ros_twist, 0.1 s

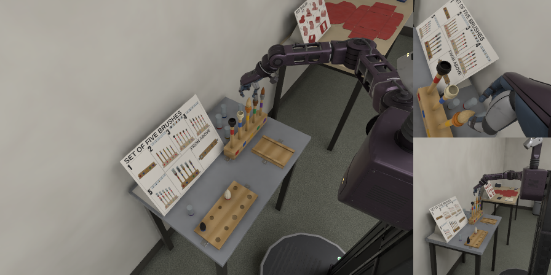R 548 -283 275, -2 0 -100, 90 43 -2, 18, tips 13 18 104, 12 60 105, 6 36 58, -8 34 51, -18 33 46. Base. Camera 182 496 1058, 39 -50 -77, -84 -54 -7

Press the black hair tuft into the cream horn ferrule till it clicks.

twist: {linear: {x: -0.022, y: 0.149, z: -0.004}, angular: {x: 0.00, y: 0.00, z: 0.06}}
gripper: {position: 0.018}
thumb: {thumb_x: 0.000, thumb_y: 0.000, thumb_z: 0.000}
index: {index_x: -0.005, index_y: 0.012, index_z: 0.004}
middle: {middle_x: -0.010, middle_y: 0.000, middle_z: 0.015}
ring: {ring_x: 0.001, ring_y: 0.002, ring_z: 0.012}
little: {little_x: 0.000, little_y: 0.000, little_z: 0.000}
cmd_vel: {linear: {x: 0.000, y: 0.000}, angular: {z: 0.00}}
